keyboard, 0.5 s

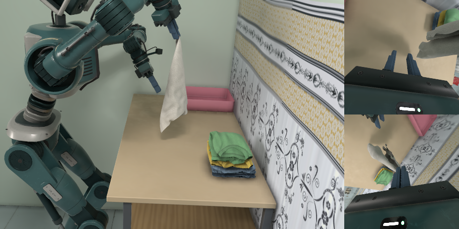R 28 219 1351, 41 86 32, 47 -49 73, 2. L -32 466 1465, 54 83 -15, 1 -18 -98, 29. Base. Camera 646, 2 37 93, 100 -6 0

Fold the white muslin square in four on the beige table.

R> x2 L> d11 r19 s24 k1 q2 l10 x3
